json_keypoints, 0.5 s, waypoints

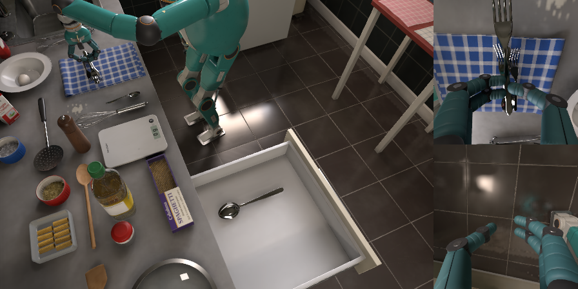R -102 -346 328, -19 -12 -97, 1 99 -13, 30, tips 0 -24 146, 12 22 147, -12 22 147. L 569 119 994, 1 4 -100, 99 -16 0, 2, tips 0 12 130, 12 -8 131, -12 -6 131. Base. Camera 611 1188 1832, -28 -46 -84, -86 51 0
{"right": {"points": [-79.5, -330.9, 444.9, -102.2, -370.3, 331.1, -101.9, -321.1, 324.8], "thumb": [0.0, -24.2, 145.6], "index": [11.5, 22.5, 146.8], "middle": [-11.5, 22.5, 146.8]}, "left": {"points": [567.6, 114.6, 1114.0, 579.4, 117.7, 994.2, 557.9, 121.3, 994.1], "thumb": [0.0, 11.8, 129.7], "index": [11.5, -7.8, 131.1], "middle": [-11.5, -6.4, 130.6]}, "base": [0.0, 0.0, 0.000]}

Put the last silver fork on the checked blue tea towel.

{"right": {"points": [-79.6, -330.9, 444.9, -102.3, -370.4, 331.1, -102.0, -320.9, 324.8], "thumb": [0.0, -24.6, 146.0], "index": [11.5, 22.8, 146.9], "middle": [-11.5, 22.8, 146.9]}, "left": {"points": [558.6, 51.6, 1092.7, 570.4, 55.6, 972.9, 550.9, 60.0, 972.8], "thumb": [0.0, 8.8, 127.9], "index": [11.5, -5.4, 129.7], "middle": [-11.5, -5.4, 129.6]}, "base": [0.1, 0.1, 0.000]}
